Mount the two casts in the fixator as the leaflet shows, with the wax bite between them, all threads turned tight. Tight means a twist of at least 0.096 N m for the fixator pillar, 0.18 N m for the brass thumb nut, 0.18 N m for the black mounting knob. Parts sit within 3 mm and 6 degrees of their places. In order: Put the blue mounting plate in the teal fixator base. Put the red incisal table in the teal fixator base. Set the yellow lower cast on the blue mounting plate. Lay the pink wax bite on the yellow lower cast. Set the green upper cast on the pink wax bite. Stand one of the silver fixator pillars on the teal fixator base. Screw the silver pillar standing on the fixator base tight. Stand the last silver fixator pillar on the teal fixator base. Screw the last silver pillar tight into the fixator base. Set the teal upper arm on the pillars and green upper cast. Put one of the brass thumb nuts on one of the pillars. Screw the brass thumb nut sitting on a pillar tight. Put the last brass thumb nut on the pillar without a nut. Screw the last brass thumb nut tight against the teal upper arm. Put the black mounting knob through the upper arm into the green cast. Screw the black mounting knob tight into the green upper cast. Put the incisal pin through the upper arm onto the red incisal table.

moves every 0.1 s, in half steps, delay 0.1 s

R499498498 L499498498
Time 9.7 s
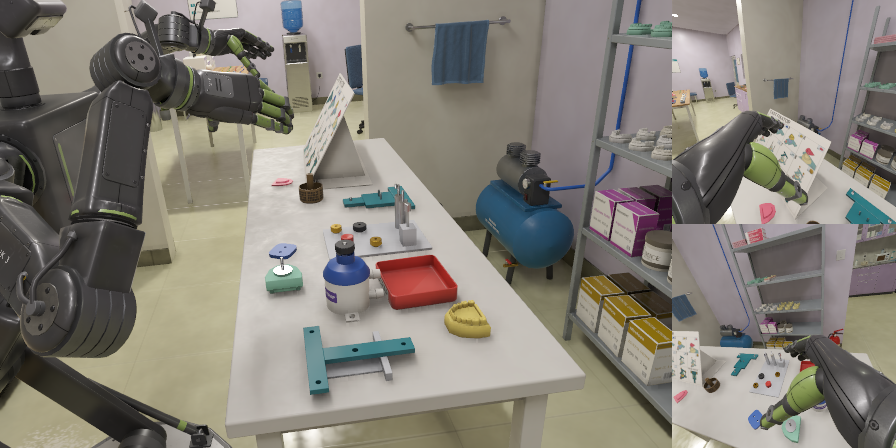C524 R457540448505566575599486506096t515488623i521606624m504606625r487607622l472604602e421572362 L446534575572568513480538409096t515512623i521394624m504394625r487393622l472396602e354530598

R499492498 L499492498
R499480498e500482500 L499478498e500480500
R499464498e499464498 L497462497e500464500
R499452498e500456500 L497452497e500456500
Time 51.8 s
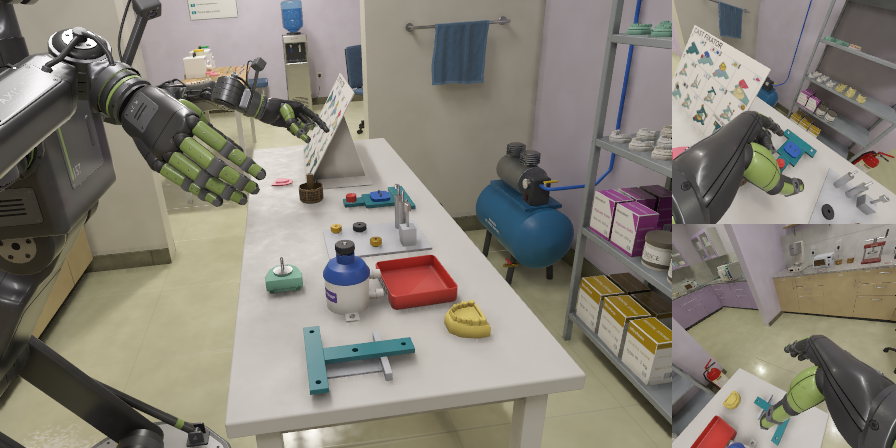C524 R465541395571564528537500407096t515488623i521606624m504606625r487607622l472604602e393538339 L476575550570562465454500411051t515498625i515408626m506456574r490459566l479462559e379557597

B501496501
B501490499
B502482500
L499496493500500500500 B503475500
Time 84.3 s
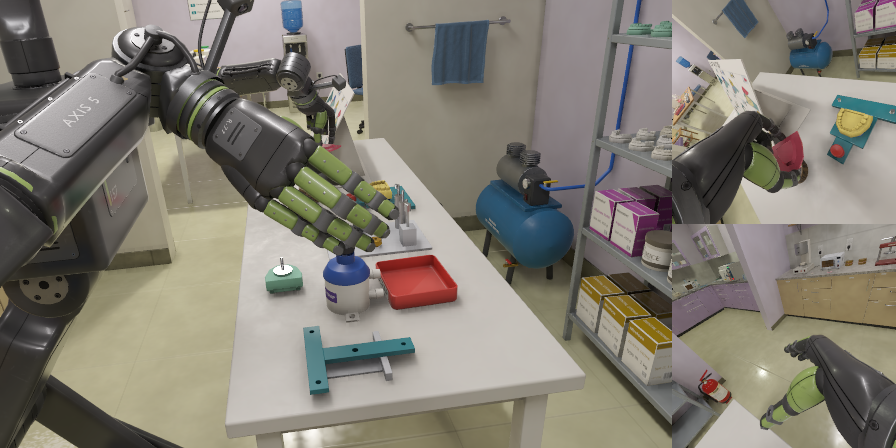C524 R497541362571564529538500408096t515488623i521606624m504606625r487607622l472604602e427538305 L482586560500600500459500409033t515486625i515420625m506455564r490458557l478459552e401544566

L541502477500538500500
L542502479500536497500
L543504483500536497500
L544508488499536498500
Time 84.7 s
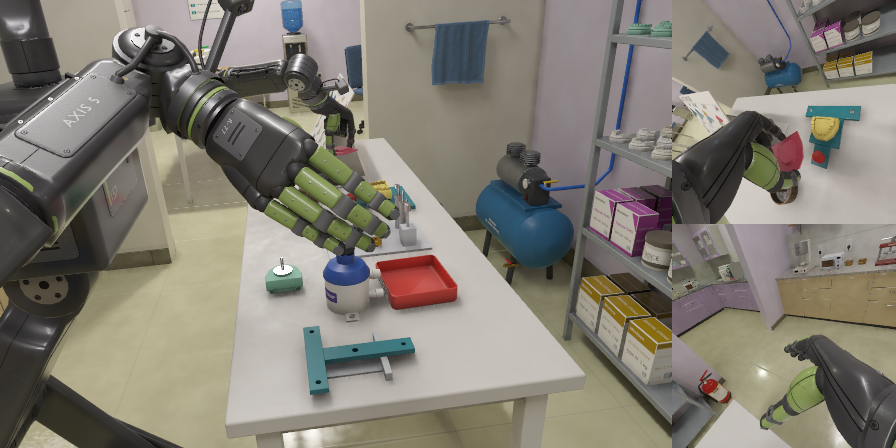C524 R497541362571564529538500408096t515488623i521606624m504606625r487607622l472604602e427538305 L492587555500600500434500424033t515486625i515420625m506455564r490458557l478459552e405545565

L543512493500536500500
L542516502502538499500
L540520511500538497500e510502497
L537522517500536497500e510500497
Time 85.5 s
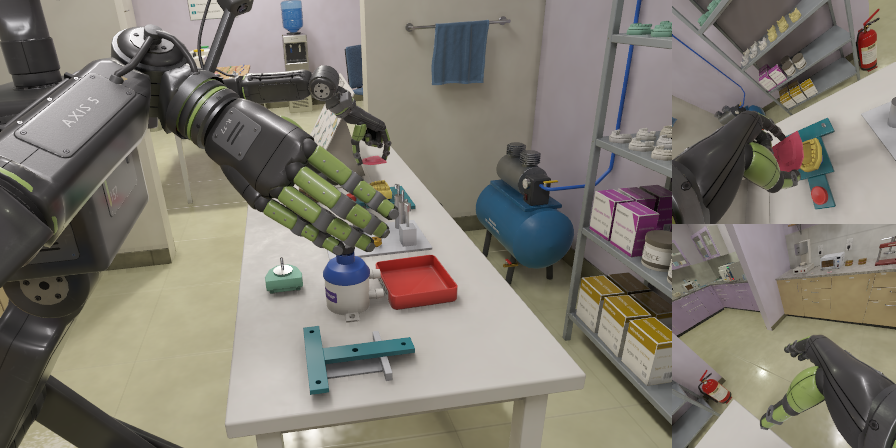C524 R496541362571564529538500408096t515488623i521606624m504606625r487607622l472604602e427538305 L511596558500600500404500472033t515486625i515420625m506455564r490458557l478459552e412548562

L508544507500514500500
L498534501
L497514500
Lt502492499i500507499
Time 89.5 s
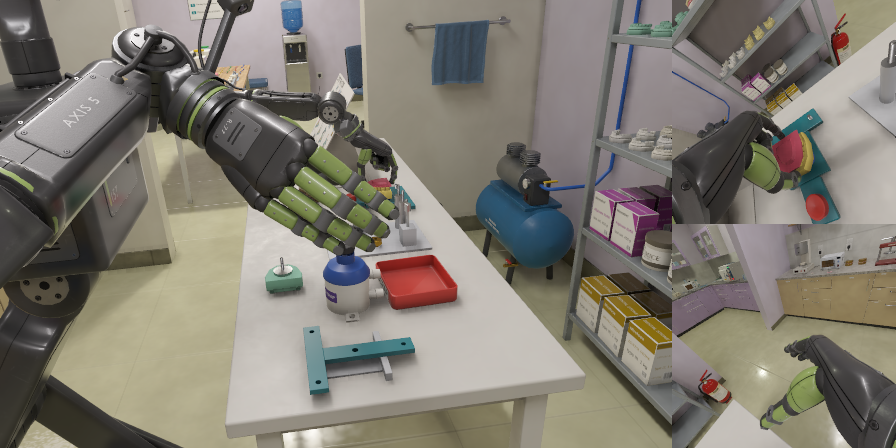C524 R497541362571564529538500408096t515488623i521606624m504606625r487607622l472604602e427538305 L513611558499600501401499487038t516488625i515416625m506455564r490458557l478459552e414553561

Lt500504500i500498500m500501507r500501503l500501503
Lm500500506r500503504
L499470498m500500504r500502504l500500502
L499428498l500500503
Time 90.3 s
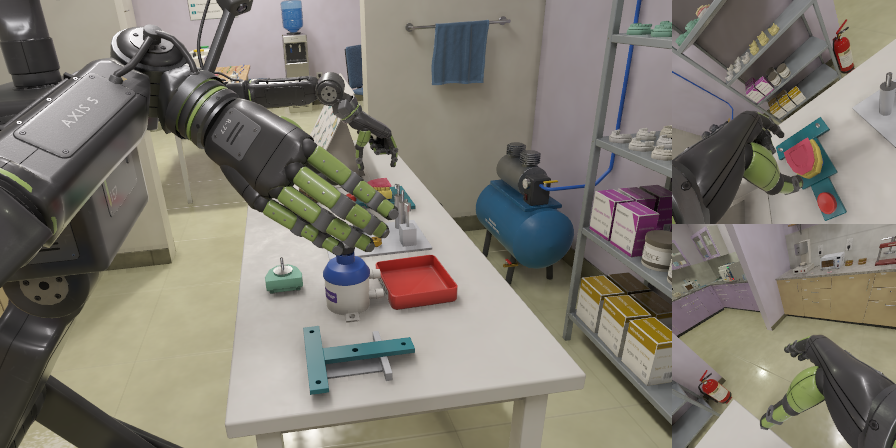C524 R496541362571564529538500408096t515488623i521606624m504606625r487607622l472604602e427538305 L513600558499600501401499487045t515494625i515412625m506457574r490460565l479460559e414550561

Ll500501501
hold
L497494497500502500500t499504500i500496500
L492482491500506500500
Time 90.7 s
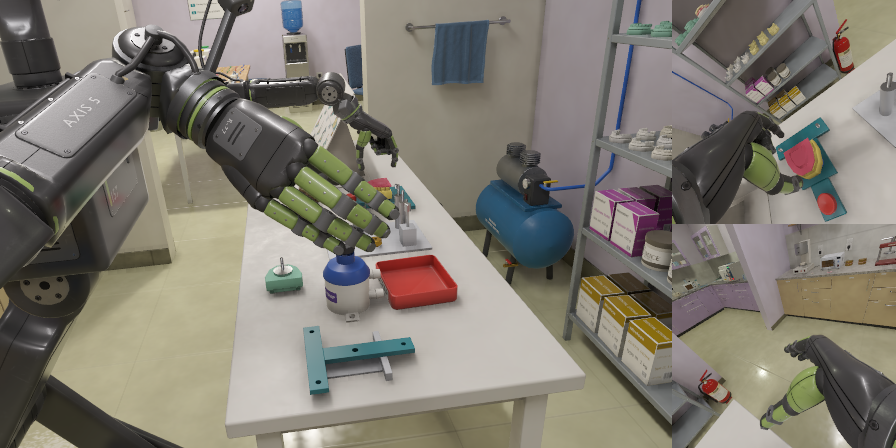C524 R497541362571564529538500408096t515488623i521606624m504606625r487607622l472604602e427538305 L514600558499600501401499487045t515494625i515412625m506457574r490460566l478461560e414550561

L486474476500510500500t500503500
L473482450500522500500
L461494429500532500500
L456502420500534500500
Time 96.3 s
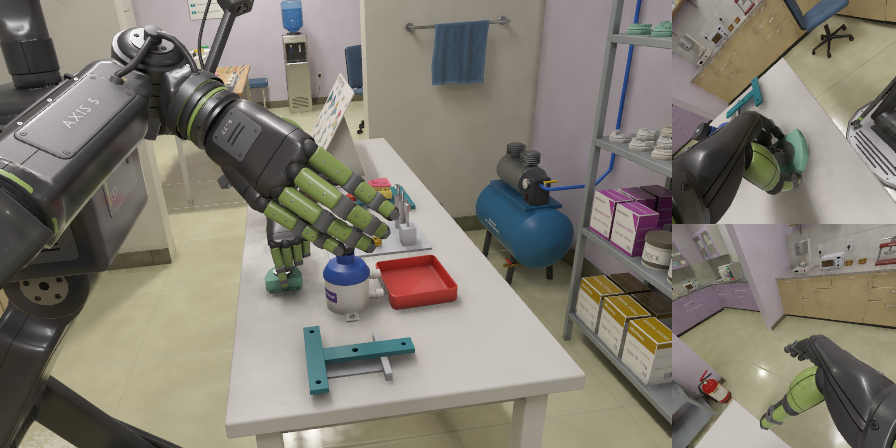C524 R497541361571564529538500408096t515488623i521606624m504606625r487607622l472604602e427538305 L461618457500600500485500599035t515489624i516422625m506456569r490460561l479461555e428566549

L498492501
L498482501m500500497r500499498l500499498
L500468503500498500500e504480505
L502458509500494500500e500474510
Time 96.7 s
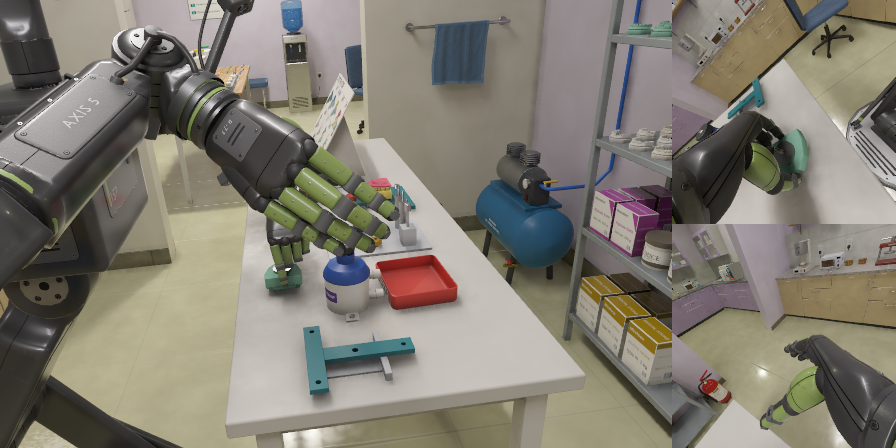C524 R497541361571564529538500408096t515488623i521606624m504606625r487607622l472604602e427538305 L461616457500600500485500599035t515489624i516422625m506456565r490459558l479460553e428565550

L511454527500484500500m500499498r499499499l500499499
L523456554498474501500
L532460572498468501500
L535462579500464500500r500499499l500499499
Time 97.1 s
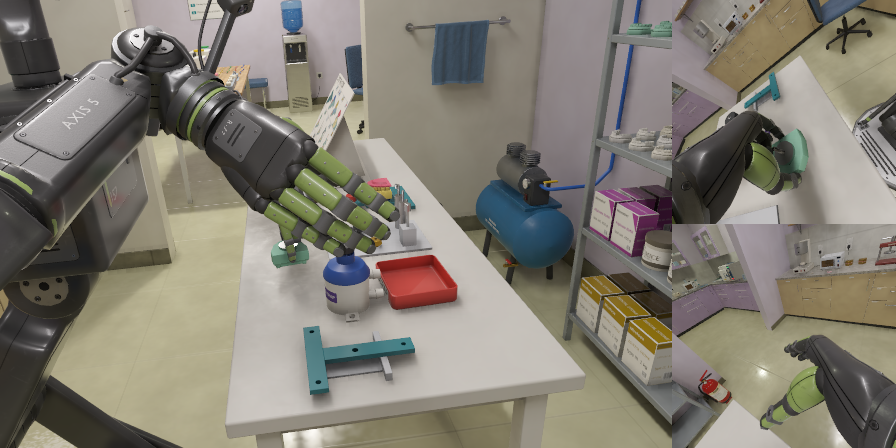C524 R497541361571564529538500408096t515488623i521606624m504606625r487607622l472604602e427538305 L465607466499600500470500595036t515489624i516421625m506455563r490458557l478459551e425559554

L538462582500464500500
L538464580500466500500
L538466580500464500500
L540470581500464500500
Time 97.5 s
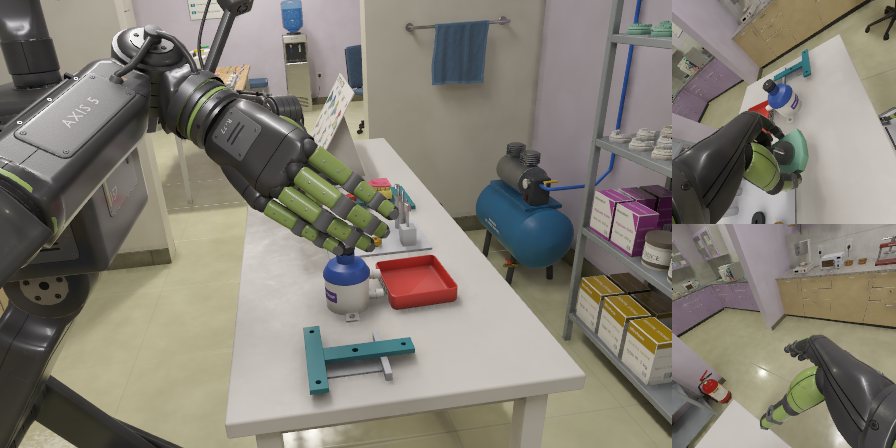C524 R497541362571564529538500408096t515488623i521606624m504606625r487607622l472604602e427538305 L474600483499600499445500584036t515489624i516421625m506455563r490458556l478458551e414553561

L540474581500464500500
L538478582500464500500
L539482584502466499500
L539484584502466499500e482486507
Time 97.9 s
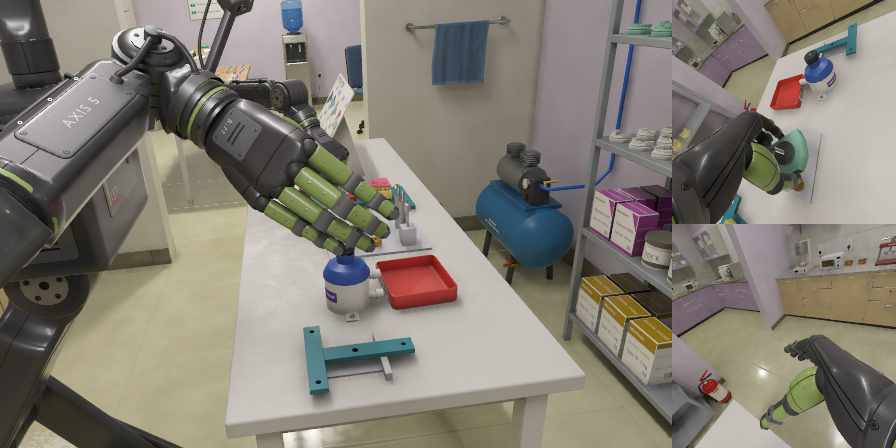C524 R497541362571564529538500408096t515488623i521606624m504606625r487607622l472604602e427538305 L483595502499600499424500565036t515489624i516421625m506455563r490457556l478458551e407550564

L539486584500464500500e488486504
L541490583500464500500e494492502
L542494584500464500500
L539494584500464500500
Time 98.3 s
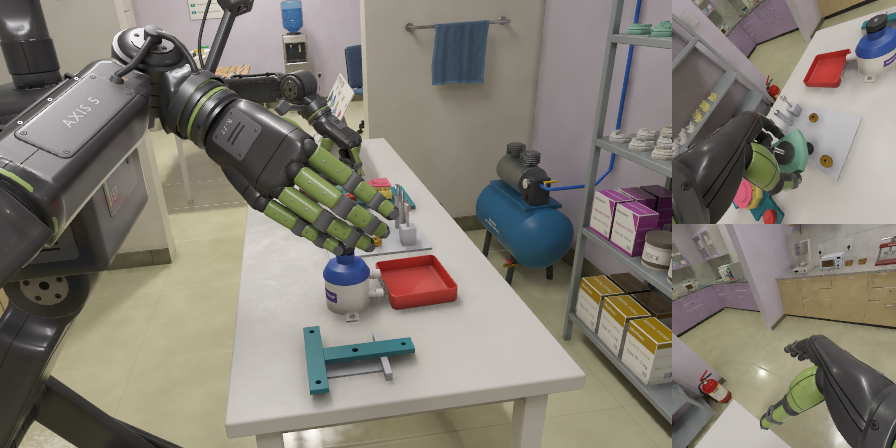C524 R497541362571564529538500408096t515488623i521606624m504606625r487607622l472604602e427538305 L493593521499600499409499542036t515489624i516421625m506455563r490457556l478458551e404548565

L539496584500464500500
L541496583502464499500
L541496583502464499500
L541496583502464499500
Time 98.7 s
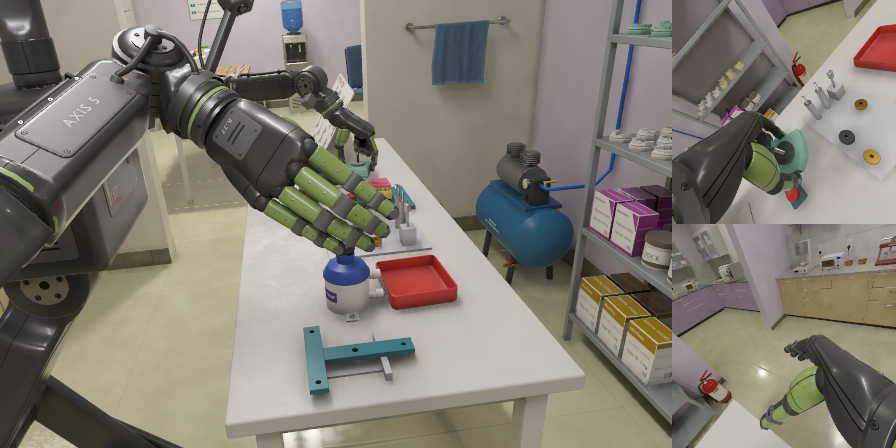C524 R497541362571564529538500408096t515488623i521606624m504606625r487607622l472604602e427538305 L502593540499600499401499516036t515489624i516421625m506455563r490457556l478458551e405548564

L540500581502464499500
L540506578500464500500
L529518559500472500500
L513534526e516504495
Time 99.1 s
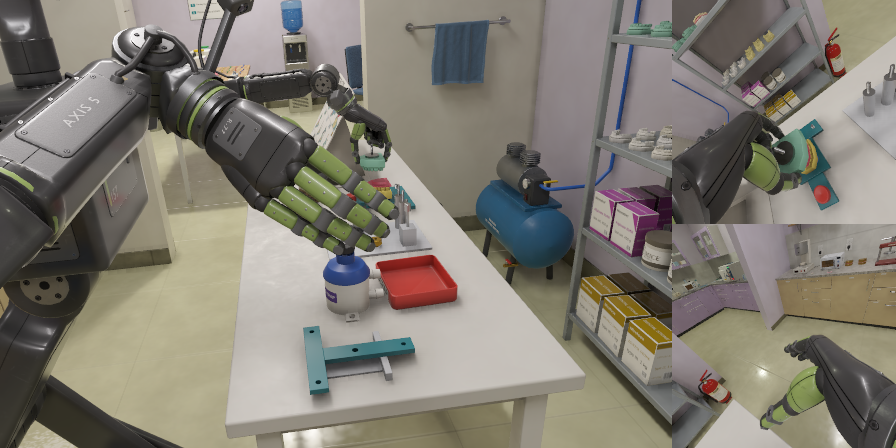C524 R497541362571564529538500408096t515488623i521606624m504606625r487607622l472604602e427538305 L511595557499600498401499489036t515489624i516421625m506455563r490457556l478458551e411549562

L501532504503498500500
L497512500
hold
hold
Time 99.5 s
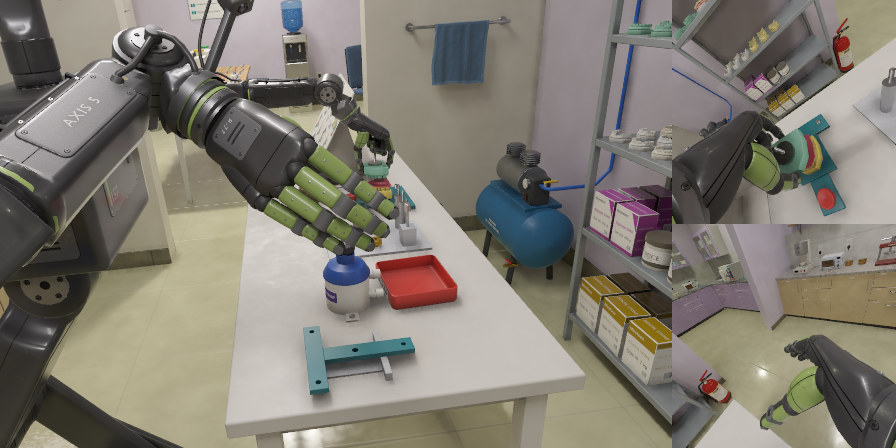C524 R497541362571564529538500408096t515488623i521606624m504606625r487607622l472604602e427538305 L512601560498600499401498486036t515489624i516421625m506455563r490457556l478458551e413550562

hold
hold
L505500493502498499500
L510502490
L507500492502500499500
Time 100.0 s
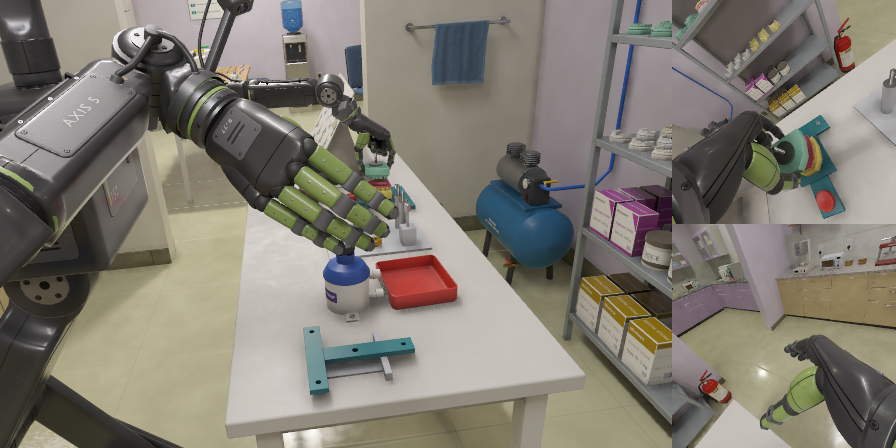C524 R497541362571564529538500408096t515488623i521606624m504606625r487607622l472604602e427538305 L513601559499600500401499485036t515489624i516421625m506455563r490457556l478458551e413550561

L502496496
hold
hold
Lt503473496r500499500
L497498500
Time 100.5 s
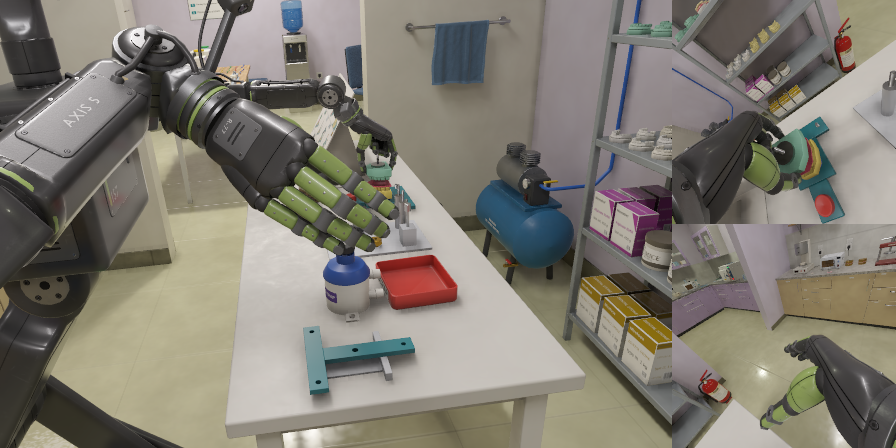C524 R497541362571564529538500408096t515488623i521606624m504606625r487607622l472604602e427538305 L514601558499600500401499485036t515489624i516421625m506455563r490457556l478458551e414550561

L497500500
L497502500
L497504500
L497506500
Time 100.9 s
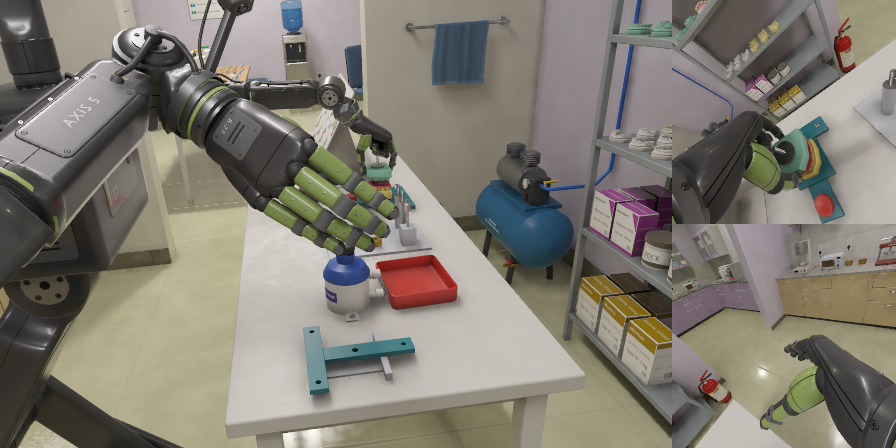C524 R497541362571564529538500408096t515488623i521606624m504606625r487607622l472604602e427538305 L514602558499600500401499485036t517489625i516422625m506455563r490457556l478458551e414551561

L499506498
L499504498500502500500
L499504498
L499502498
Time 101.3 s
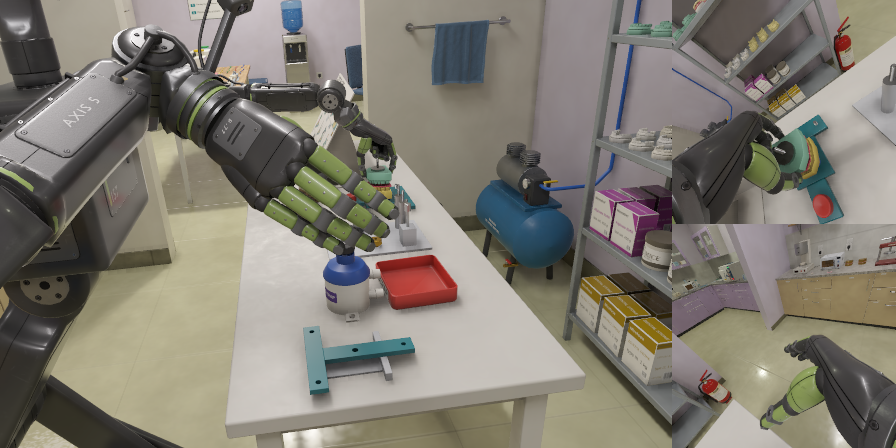C524 R497541362571564529538500408096t515488623i521606624m504606625r487607622l472604602e427538305 L514604558499600500401499486036t517489625i516422625m506455563r490457556l478458551e414551561

L499500498
L497500500
hold
L499496498
hold
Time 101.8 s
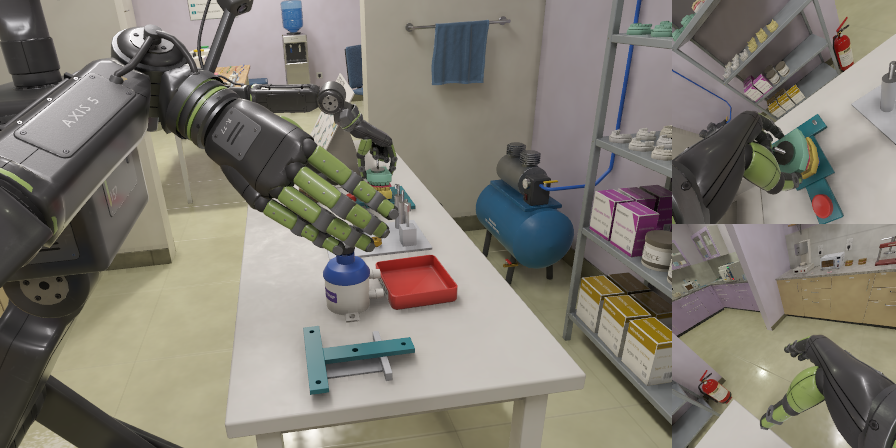C524 R496541362571564529538500408096t515488623i521606624m504606625r487607622l472604602e427538305 L514605558499600500401499486036t517489625i516422625m506455563r490457556l478458551e414552561

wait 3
Lt501472495
L497498500t501476496i502523495
Lt500490499i500510499
Lt500501500i500499500
Lt500503500i500497500
Lt500504500i500496500
Lt499508500i500489500m500501504r500502503l500502503
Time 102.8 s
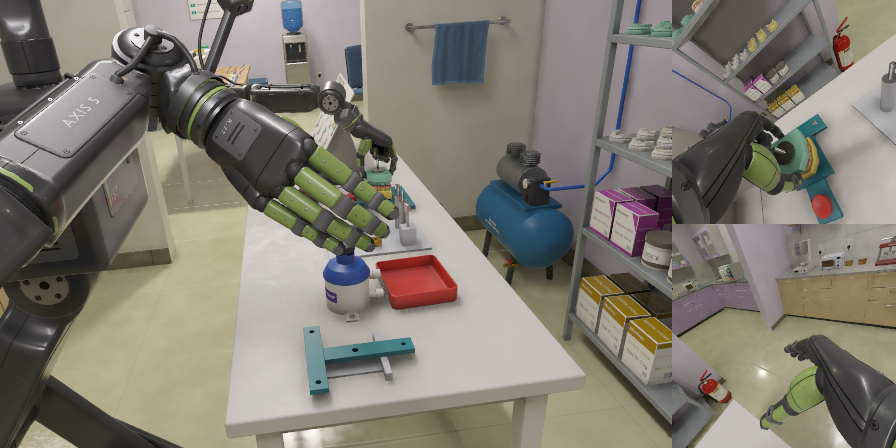C524 R497541362571564529538500408096t515488623i521606624m504606625r487607622l472604602e427538305 L514605558499600500401499486039t516492624i515420625m506455563r490457556l478458551e414552561

Lt499505500i500491500m500502507r500501503l500501503
Lt499502500i500495500m500502507r500502507l501502506
L499494498m500500506l501500504
L497462500t500499500m500499504r500500504l500500503
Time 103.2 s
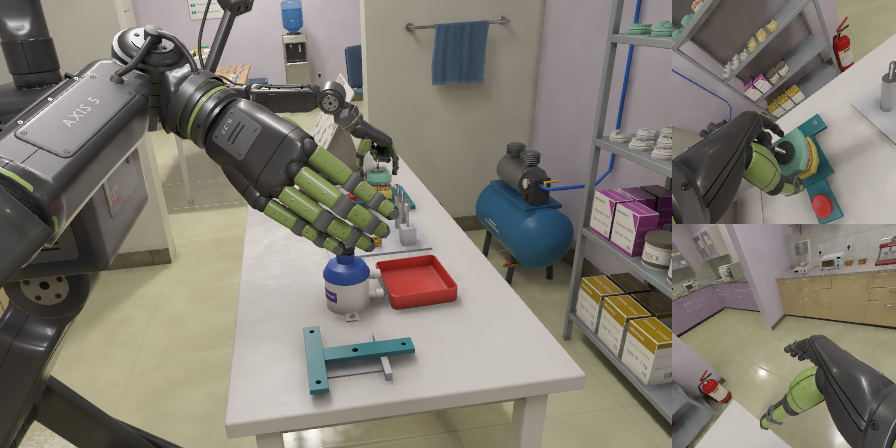C524 R497541362571564529538500408096t515488623i521606624m504606625r487607622l472604602e427538305 L514605558499600500401499486049t515498624i515410626m506457569r490458560l478460554e414552561

L496424498t500499500m500499503r500500502l500500502
L496434498r500500502
L497472497
Lr500501501l501500501
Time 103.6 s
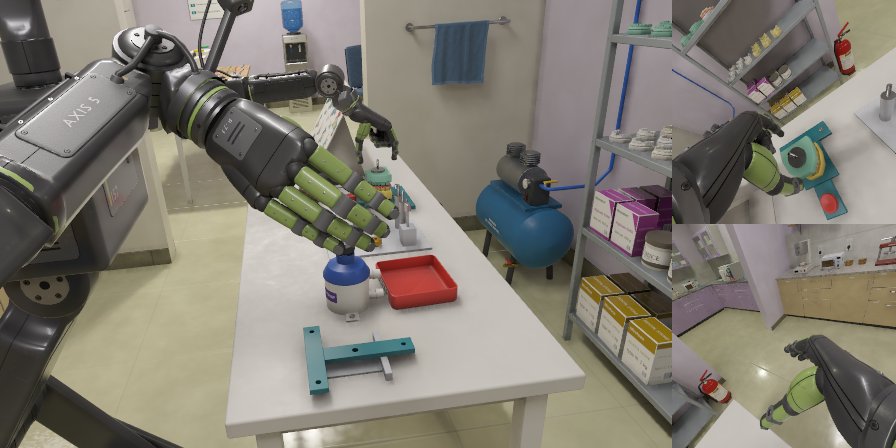C524 R496541362571564529538500408096t515488623i521606624m504606625r487607622l472604602e427538305 L514594558499600500401500486048t515497624i515410626m506457574r490459565l478460558e414549561

hold
Ll500501501
Ll500501501
Lm500500501
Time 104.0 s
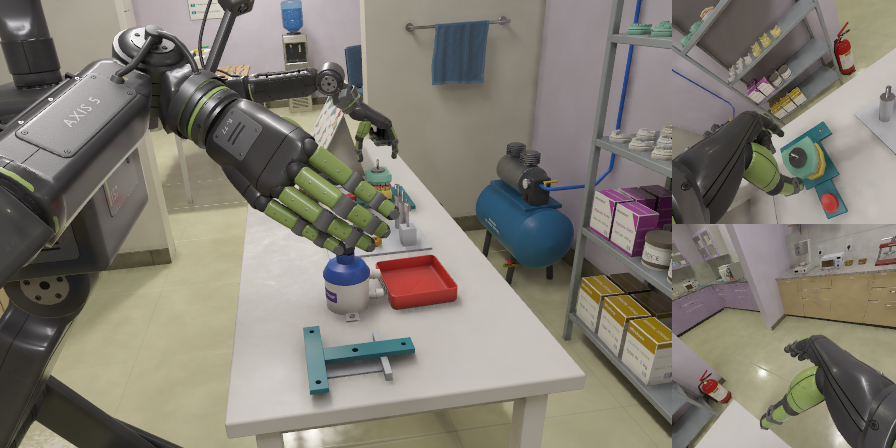C524 R497541362571564529538500408096t515488623i521606624m504606625r487607622l472604602e427538305 L514594558499600500401499486048t515497624i515410626m506457574r490460566l478461559e414548561

Lt500502500i502496500m499500508
Lt500508500i504490500m498493527
Lt500513499i506487499m499467545
Lt500512499i506489499m499443540
Lt500508499i505494499m501452522
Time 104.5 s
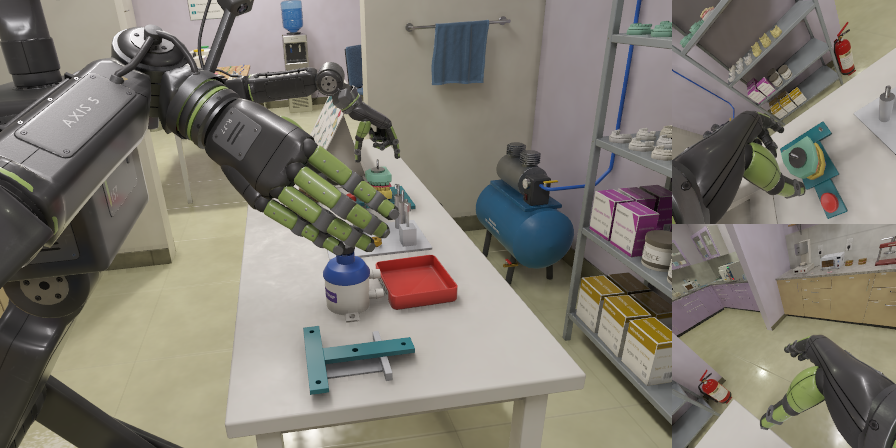C524 R497541362571564529538500408096t515488623i521606624m504606625r487607622l472604602e427538305 L514594558499600500401499486065t515505624i519400625m504448604r490460566l478461560e414548561

Lm503468504
hold
hold
hold
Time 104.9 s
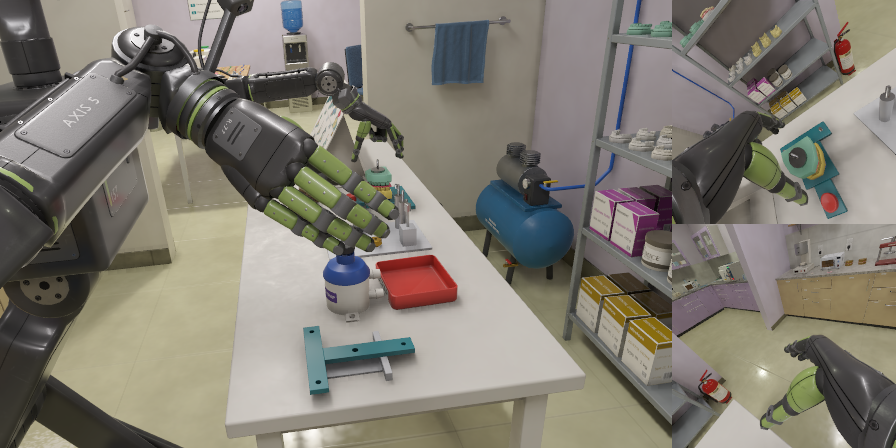C524 R497541362571564529538500408096t515488623i521606624m504606625r487607622l472604602e427538305 L514594558499600500401499486096t515512623i524394624m506396626r490460566l478461560e414548561

L500482490500502500500t500484501i500512501m500512500
L502468478500504500500t500483501
L509474447500510500500t500486501i500512500m500512500
L513488418500516500500t500488500i500511500m500512500
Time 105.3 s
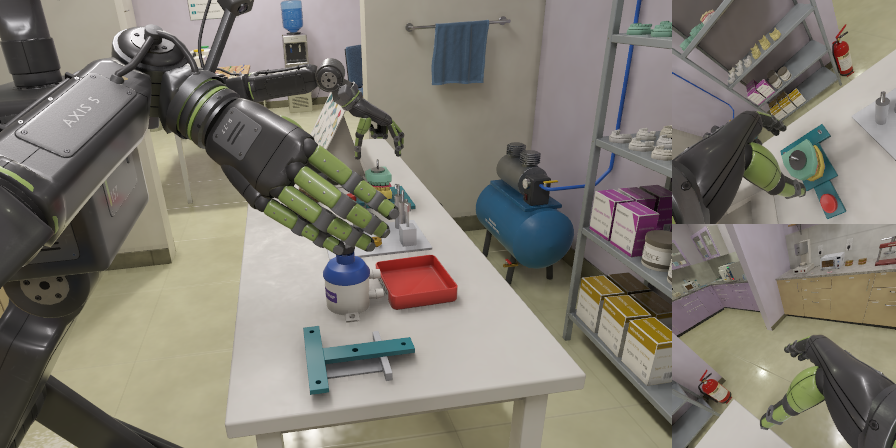C524 R497541362571564529538500408096t515488623i521606624m504606625r487607622l472604602e427538305 L514591556499600500401499487080t515500624i524405626m507404625r490460566l478461560e415548561

L517492407502518499500t500486500i500512500m500512500
L518492404500516500500t500488500i500512500m500512500e535500482
L516492405500516500500t500489500i500511500m500512500e536494481
L516494405500518500500t500501500i500501500m500501500
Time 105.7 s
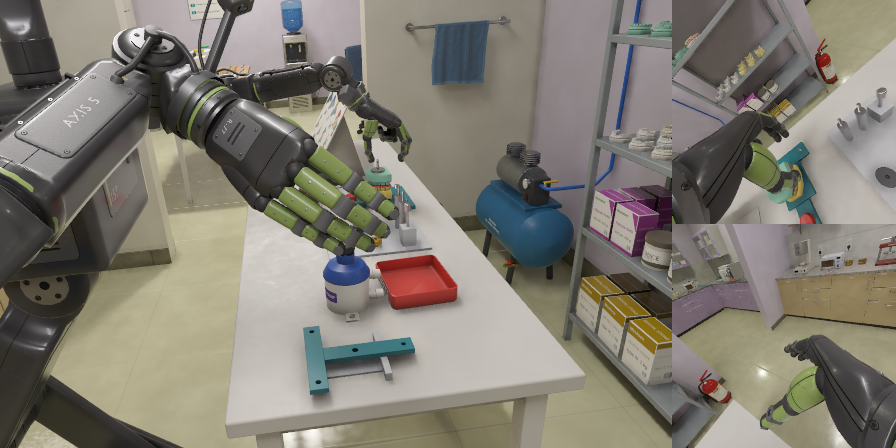C524 R497541362571564529538500408096t515488623i521606624m504606625r487607622l472604602e427538305 L518589537499600501400499500051t515484625i524419626m506418625r490460566l478461560e421548558

L516494408500518500500t500492499i499504500m500504499r500500499l500500499
L516494408499518498500t500497500i500505500m500505500r500500501l501500500
L515502411499518498500m500505500r500500501
L515514419500516500500t500499500i500502500m500501500
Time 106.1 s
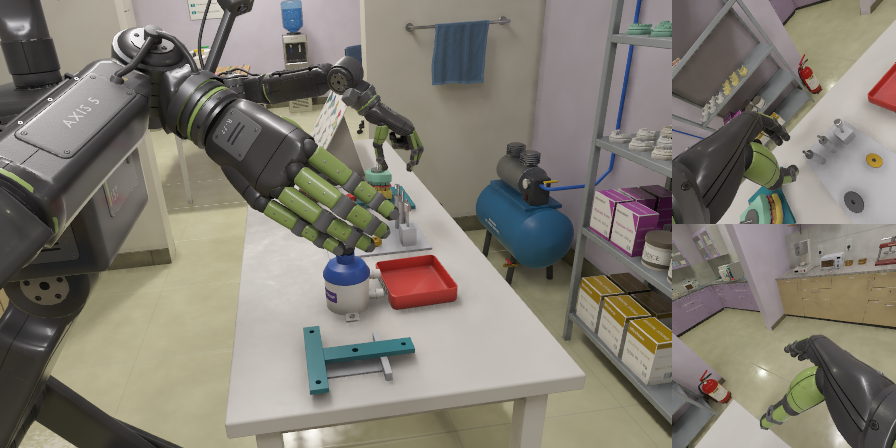C524 R497541362571564529538500408096t515488623i521606624m504606625r487607622l472604602e427538305 L522588516500600501401500514037t515477624i523426626m506425625r490460565l479461559e430548552

L507528451500510500500t501488498i499506499m500505499r500499498l500500498
L500536484t499500500i500501500m500501500r500499500l499500500
L497524500t499503500m500501500
L497506503r500500501l500500501
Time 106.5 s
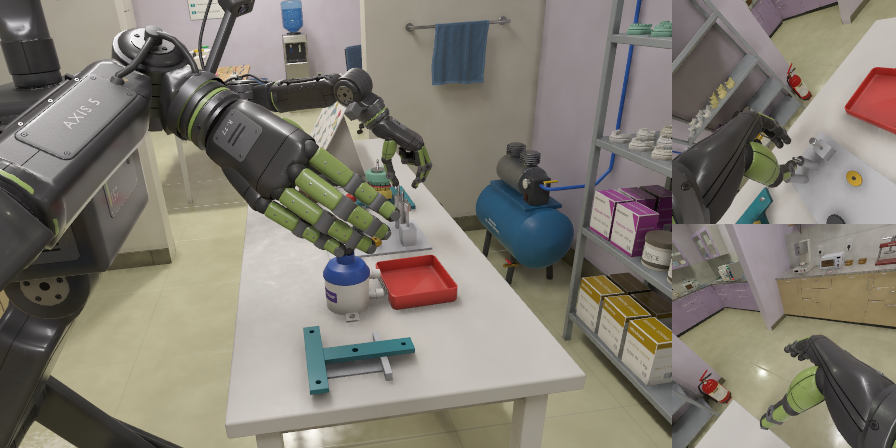C524 R497541361571564529538500408096t515488623i521606624m504606625r487607622l472604602e427538305 L524594504500600501402499522026t516471624i523431625m506430625r490460565l479461559e435551548

Lt500503500i500499500
L498498501
L498500501
L498510501
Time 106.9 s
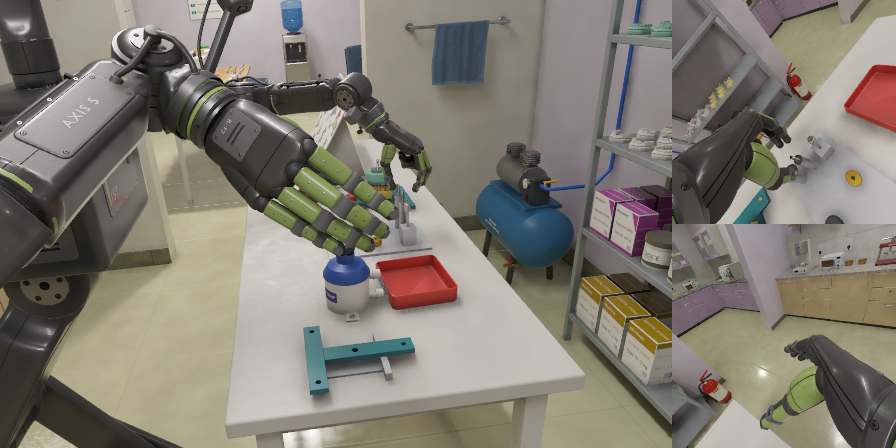C524 R497541361571564529538500408096t515488623i521606624m504606625r487607622l472604602e427538305 L524595504500600500402500521034t515478624i524429625m506429625r490459566l478461560e435552548

L497524503
L497536503e496510501
L497540503e497510500
L498534501
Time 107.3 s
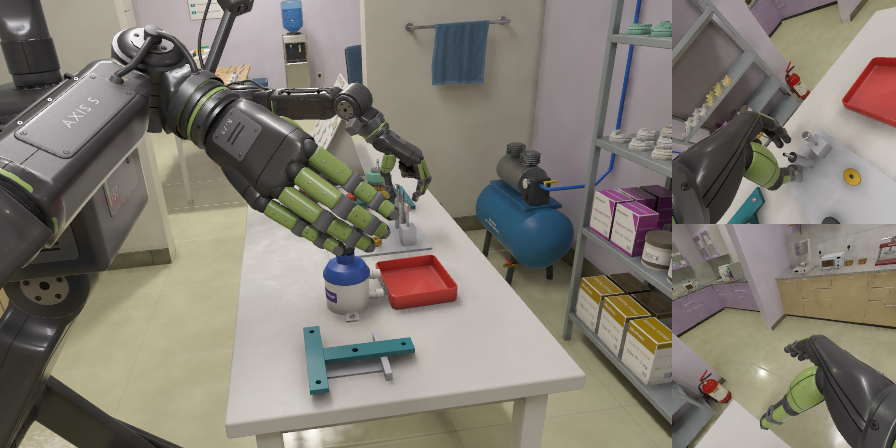C524 R497541361571564529538500408096t515488623i521606624m504606625r487607622l472604602e427538305 L524601504500600500402500522034t515478624i524429625m506429625r490459566l478461560e435554548

L497526500
L497512500
hold
L498498501
